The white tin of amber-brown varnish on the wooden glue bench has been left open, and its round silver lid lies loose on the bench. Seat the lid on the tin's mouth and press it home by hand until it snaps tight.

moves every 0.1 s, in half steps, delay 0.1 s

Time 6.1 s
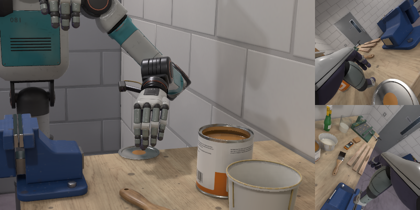C514 R459514456500600500530500405093t515490622i521603619m504605623r487605619l472601598e378500496 L492582492496589455509545589031t515476622i521430623m504430623r488430620l473428607e512571613

R500498502 L504498565463502505500e475496604
L504500565463500505500e477484600
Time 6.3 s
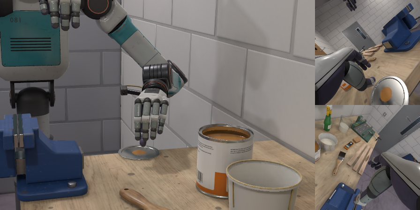C514 R459514456500600500530500405093t515490622i521603619m504605623r487605619l472601598e378500496 L492581498494582443509557581031t515476622i521430623m504430623r488430620l473428607e509571625

L504504565463498503500
L502506565463496503500
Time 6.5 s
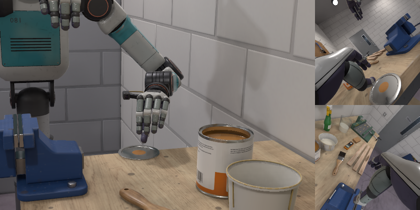C514 R459514456500600500530500405093t515490622i521603619m504605623r487605619l472601598e378500496 L493581505493573432508569572030t515476622i521430623m504430623r488430620l473428607e507570636

L500510561465492504500
L499512554465492504500
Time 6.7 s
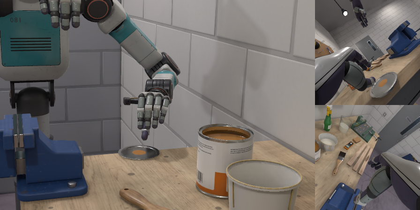C514 R459514456500600500530500405093t515490622i521603619m504605623r487605619l472601598e378500496 L493581512493562422506578562030t515476622i521430623m504430623r488430620l473428607e504567645

L498516546464490501500
L497524538464488501500
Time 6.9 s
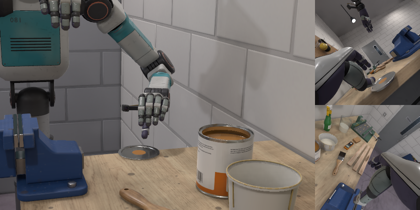C514 R459514456500600500530500405093t515490622i521603619m504605623r487605619l472601598e378500496 L493582518495552415503586551030t515476622i521430623m504430623r488430620l473428607e500567651

L496530530466488502500
L498534520466488500500t500497500i500503500m500502500r500503500l500505500
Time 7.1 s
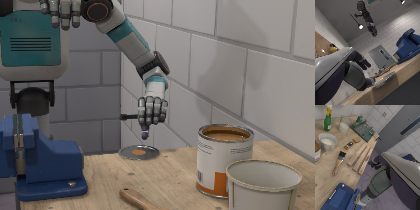C514 R459514456500600500530500405093t515490622i521603619m504605623r487605619l472601598e378500496 L493584522499539408501592539030t515476622i521430623m504430623r488430620l473428607e495569653

L498540504466486498500t500494500i500506500m500505500r500506500l500507500
L499542490468486498500t500494500i500506500r500506500
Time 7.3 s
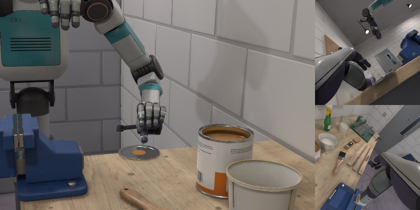C514 R459514456500600500530500405093t515490622i521603619m504605623r487605619l472601598e378500496 L493587524503527404499596527029t515475622i521431623m504430623r488430620l473429607e490573653

L499530476476492499500t500495500i500504500m500505500r500504500l500503500
L502514470484498498500t501494498i500504499m500501499r500502500
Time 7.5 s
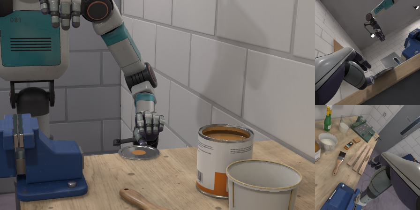C514 R459514456500600500530500405093t515490622i521603619m504605623r487605619l472601598e378500496 L493592523509515401499599515021t515471622i521435623m504434623r488435620l473434607e485579647

L503504474t502484494i499510498m500504499
L502502482498500500500t500498499i500501500m500501500
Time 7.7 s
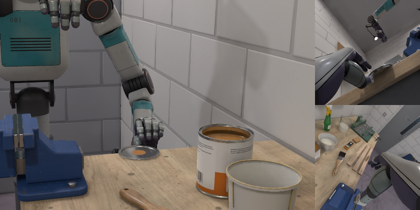C514 R459514456500600500530500404093t515490622i521603619m504605623r487605619l472601598e378500496 L493593520510508401500600508016t515468622i521438623m504436623r488436620l473435607e484582642

L501500490t500493498i500503500m500503500
L500500498t499508503i500495501m500500501
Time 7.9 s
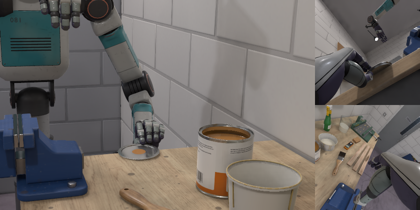C514 R459514456500600500530500405093t515490622i521603619m504605623r487605619l472601598e378500496 L493593518510507401500600507005t516460619i521442622m504438622r488437620l473435608e484583639

hold
hold
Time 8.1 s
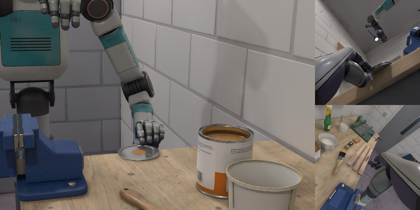C514 R459514456500600500530500405093t515490622i521603619m504605623r487605619l472601598e378500496 L493594517510507401500600507006t516461620i521441622m504438622r488437620l473435608e484583639

hold
L499498496
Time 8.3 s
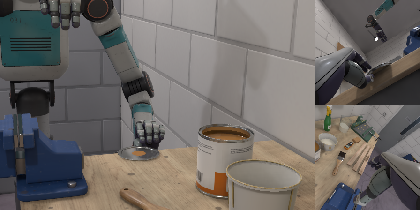C514 R459514456500600500530500405093t515490622i521603619m504605623r487605619l472601598e378500496 L493594517510507401500600507014t515467622i521438623m504438623r488437620l473435608e484583639

L499498494t500497500i500502500m500502500r500503500
L499500496t500494500i500505499m500506500r500506500l500503500
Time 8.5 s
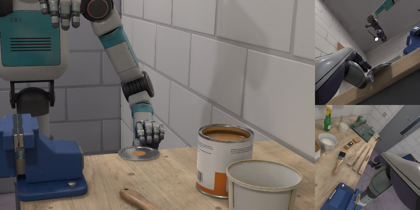C514 R459514456500600500530500405093t515490622i521603619m504605623r487605619l472601598e378500496 L493593517510507401500600507015t515468622i521437623m504438623r488437620l473435608e484583639

Lr500506500
Lt500495500i500504499m500506500r500506500l500504500
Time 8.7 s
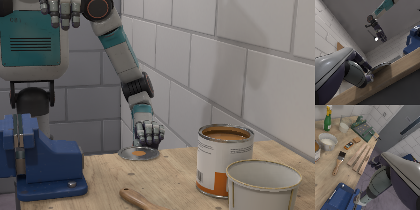C514 R459514456500600500530500405093t515490622i521603619m504605623r487605619l472601598e378500496 L493594516510507401500600507010t515465622i521439622m504440623r488440620l473436608e484584638

Lt500496500i500504499m500506500r500506500l500503500
Lt500496500m500505500r500505500l500503500
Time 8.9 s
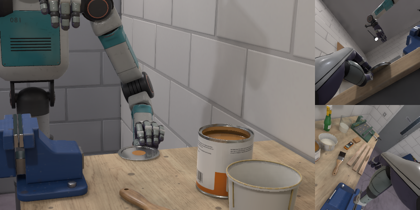C514 R459514456500600500530500405093t515490622i521603619m504605623r487605619l472601598e378500496 L493594516510507401500600507004t515462622i521442622m504444623r488443620l473438608e484584638

Lt500500499i500501500m500501500l500503500
Lt500500499i501502499m500500499l500503500
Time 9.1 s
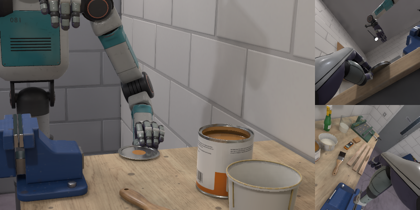C514 R459514456500600500530500405093t515490622i521603619m504605623r487605619l472601598e378500496 L493594516510507401500600507001t515461623i521444621m504446624r488447620l472440608e484584638

Li501503499l500503500
Ll500504499
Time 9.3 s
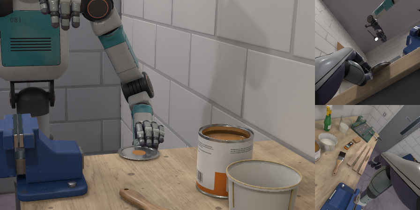C514 R459514456500600500530500405093t515490622i521603619m504605623r487605619l472601598e378500496 L493594516510507401500600507002t515462622i521445621m504445624r488448620l472442608e484584638

Lt500496499i499491502m500502499r500499500l500502500
Lt501489496i499495501m500504498
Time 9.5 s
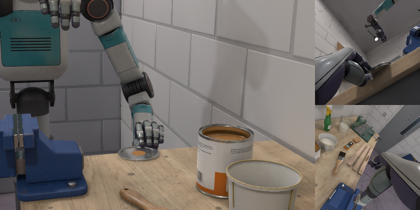C514 R459514456500600500530500405093t515490622i521603619m504605623r487605619l472601598e378500496 L493594516510507401500600507002t515463622i522446621m504445623r488448620l472444607e484584638

Lt502484493i499500500m500506498
Lt502484493i500506499m501507497
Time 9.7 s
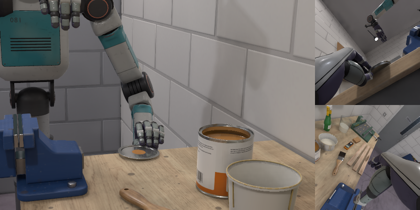C514 R459514456500600500530500405093t515490622i521603619m504605623r487605619l472601598e378500496 L493594516510507401500600507002t515460622i521440622m504445623r488448620l472445607e484584638

L500496500t501487494m501509496
L500486500
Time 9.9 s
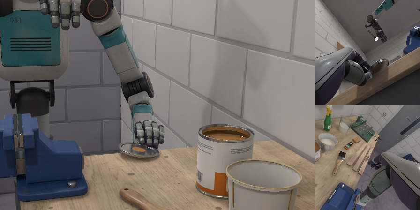C514 R459514456500600500530500405093t515490622i521603619m504605623r487605619l472601598e378500496 L493593516510507401500600507000t516457620i521442622m504445624r488447620l472445607e484584638

L500474500t501486494i499506498m500511495r500501500l500502500
L505458495
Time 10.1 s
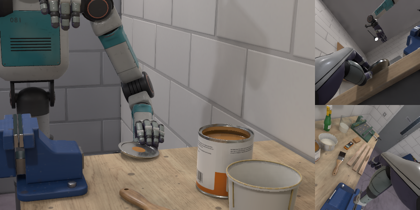C514 R459514456500600500530500405093t515490622i521603619m504605623r487605619l472601598e378500496 L493592516510507401500600507000t516457620i521442622m504446623r488447620l472445607e484583639

L514444488502498500500i500507498m501509496
L523436479504496500500
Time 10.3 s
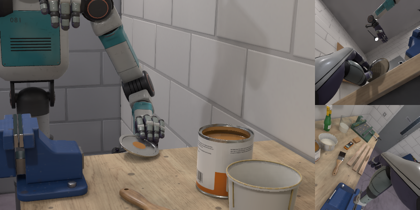C514 R459514456500600500530500405093t515490622i521603619m504605623r487605619l472601598e378500496 L494588516510507401500600507000t516457620i520441622m503447623r488448620l472446607e485583640

L534430470504494500500
L541426463504494500500
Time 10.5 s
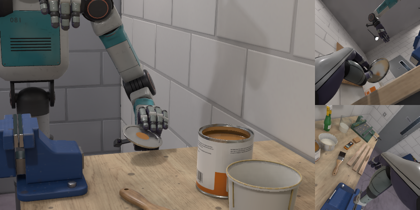C514 R459514456500600500530500405093t515490622i521603619m504605623r487605619l472601598e378500496 L496581513511509401499600509000t516457621i521441622m504447623r488448620l472447607e486582640

L546424457504494500500t500487495
L550428454504492500500
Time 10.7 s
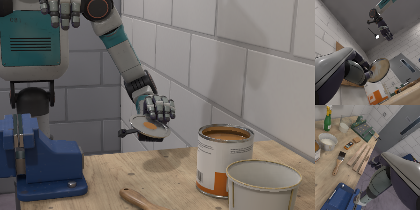C514 R459514456500600500530500405093t515490622i521603619m504605623r487605619l472601598e378500496 L501573509513510401499599510000t516457621i521441622m504447623r488448620l472447607e487582638

L555436448506492501500
L562450443506492503500
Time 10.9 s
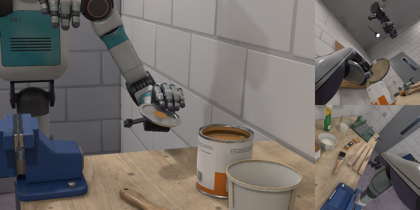C514 R459514456500600500530500405093t515490622i521603619m504605623r487605619l472601598e378500496 L506565504516512402498599512000t516457621i521441622m504447623r488448620l472447607e489583633

L566464438506490501500
L571478436508488501500
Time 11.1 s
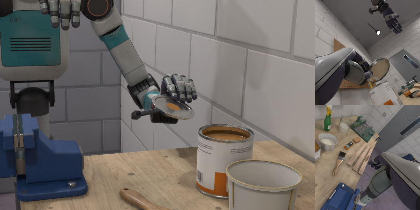C514 R459514456500600500530500405093t515490622i521603619m504605623r487605619l472601598e378500496 L513560498518515403497599514000t516457621i521441622m504447623r488448620l472447607e491584627

L571488436508488503500
L564500440508490503500
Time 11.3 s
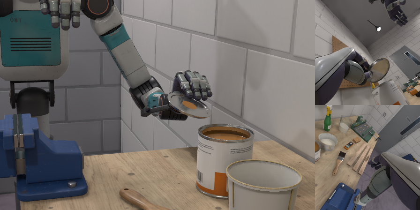C514 R459514456500600500530500405093t515490622i521603619m504605623r487605619l472601598e378500496 L521557491522517404496598517000t516457621i521441622m504447623r488448620l472447607e493584619

L555510446508492501500
L541512463504494500500t499488495i499508498m501510496
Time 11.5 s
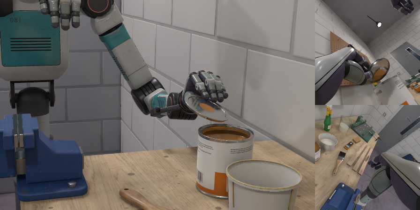C514 R459514456500600500530500405093t515490622i521603619m504605623r487605619l472601598e378500496 L529557484526520406494598520000t516457621i521441622m504447623r488448620l472447607e495584611

L525510477502496500500
L511506489
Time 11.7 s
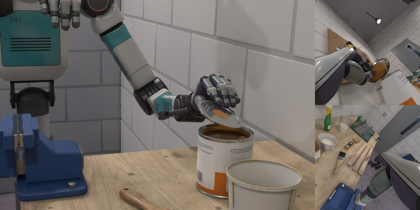C514 R459514456500600500530500405093t515490622i521603619m504605623r487605619l472601598e378500496 L534558479528522406494598521000t516457621i521441622m504447623r488448620l472447607e498583606

hold
hold
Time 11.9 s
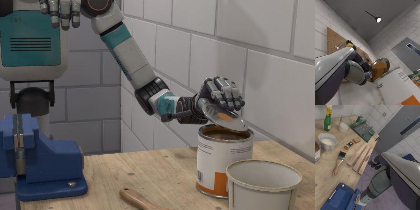C514 R459514456500600500530500405093t515490622i521603619m504605623r487605619l472601598e378500496 L535559478528522407494597522000t516458621i521442622m505447624r488448620l472447607e498582604

hold
hold
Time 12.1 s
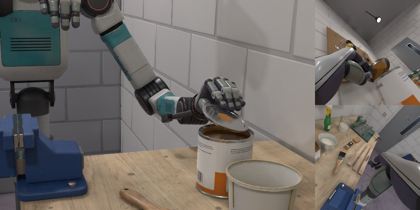C514 R459514456500600500530500405093t515490622i521603619m504605623r487605619l472601598e378500496 L535559478528523407494597522000t516458621i521442622m505447624r488448620l472447607e498582604

L502500500501502488500
L504500499503504476500
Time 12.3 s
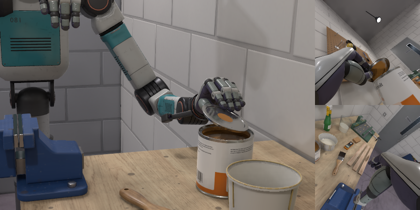C514 R459514456500600500530500405093t515490622i521603619m504605623r487605619l472601598e378500496 L535559478529522407495597522000t516458621i521442622m505447624r488448620l472447607e498582604

L504502497503506472500
L504504497503506472500
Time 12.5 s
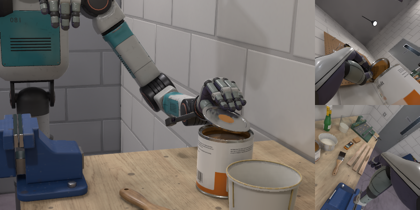C514 R459514456500600500530500405093t515490622i521603619m504605623r487605619l472601598e378500496 L536559477529521407505597523000t516458621i521442622m505447624r488448620l472447607e502579605

L504506499501506476500
L502506500500506482500
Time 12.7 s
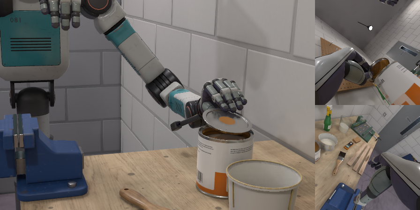C514 R459514456500600500530500405093t515490622i521603619m504605623r487605619l472601598e378500496 L536560477529519406516596524000t516458621i521442622m505447624r488448620l472447607e507576606

L500502500501502490500
hold
